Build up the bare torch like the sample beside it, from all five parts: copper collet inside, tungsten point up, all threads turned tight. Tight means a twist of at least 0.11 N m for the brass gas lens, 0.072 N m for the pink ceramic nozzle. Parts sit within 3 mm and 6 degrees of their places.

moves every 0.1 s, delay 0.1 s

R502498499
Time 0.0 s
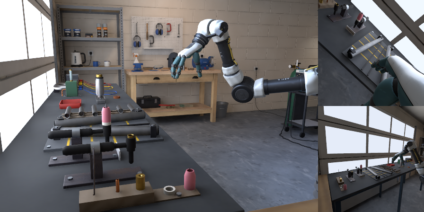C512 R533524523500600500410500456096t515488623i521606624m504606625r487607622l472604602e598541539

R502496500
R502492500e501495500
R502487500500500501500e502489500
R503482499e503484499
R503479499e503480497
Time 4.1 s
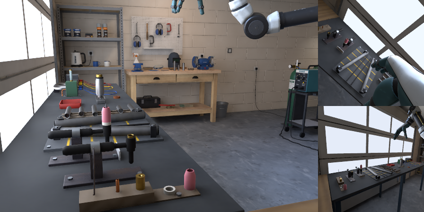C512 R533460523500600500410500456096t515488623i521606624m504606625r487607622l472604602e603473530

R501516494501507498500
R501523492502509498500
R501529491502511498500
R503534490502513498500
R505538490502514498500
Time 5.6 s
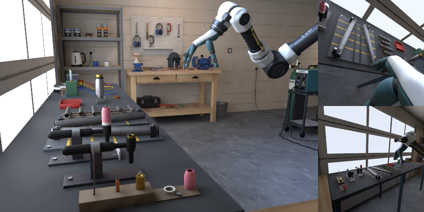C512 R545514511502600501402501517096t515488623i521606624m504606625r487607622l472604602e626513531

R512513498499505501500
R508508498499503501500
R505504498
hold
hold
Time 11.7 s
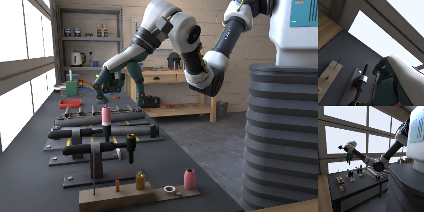C512 R479531399499600501402499482043t515504623i515579612m506544575r490540566l479538560e543522461

R502522473500518502500t501511487
R502522473500519502500t501511493i501495499
R502523473499518502500t500510498i500495500
R502527475499517502500t500503500i500497499m500500499l500501499
R502530479499516501500t500506498i501491496m500500497r500501498l500500498
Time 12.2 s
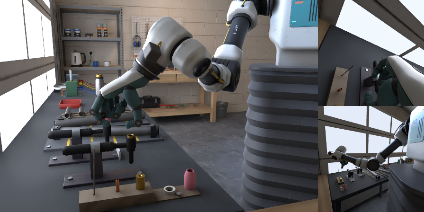C512 R479543385496600501401496514019t517523606i517568608m506544575r490540566l479538560e551516444

R502534486500510501500t500501500i500499500m500499500r500500501l500500499
R502536492t501502500m500500501r500500501
R502532498i500500501
R501524500t501509497i502491496m500500498r500501498l501501498
R501512501t500503499i500497499m500500499r500501500l501500500
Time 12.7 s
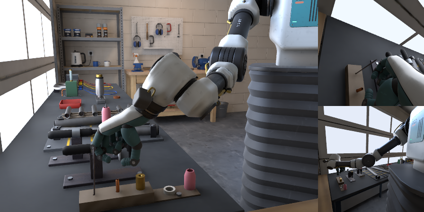C512 R480561378495600502404495529013t517527606i518565607m506543574r490540566l478539559e552508436

Rt500500501i499503502m500500501r500500501l500500501
hold
hold
R502507501t500501499i500498499
R502515501499501500500t500506498i501493497m500500498r500500498l501500498
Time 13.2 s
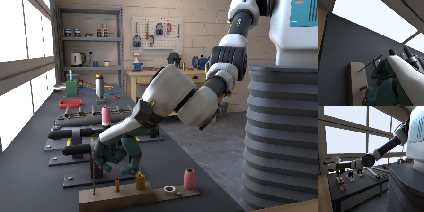C512 R480565378495600502404495529010t518529607i517565608m506543574r490540566l478539560e552508436

R503517501t500503499i500497499m500500499r500500499l501500500
R502513500t501507498i501494498m500500498r500500498l500500498
R502507501t500499501i500502501m500500501r500500501l500500501
R501501501
Ri499504502
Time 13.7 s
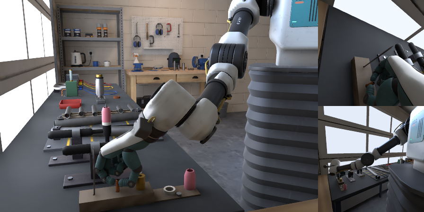C512 R480572378495600501405495530001t518535605i519559606m506543573r490540565l478539558e552506434

Rt500498501
hold
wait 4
R501498502500499500500t500505500i501495500
R501498502501499500500
Ri501495500
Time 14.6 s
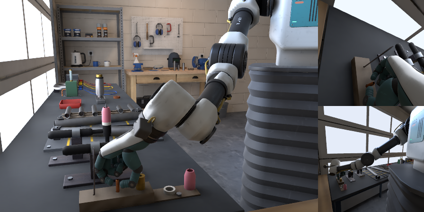C512 R480572378495600501404495529003t518534606i518560608m506543574r490540566l479539560e552506435

Ri500495500
Ri500495500
Rt500497500i500499500
Rt500500498i500498498m500500499r500500499l500500499
Rt500502498m500500497r500500497l501500497
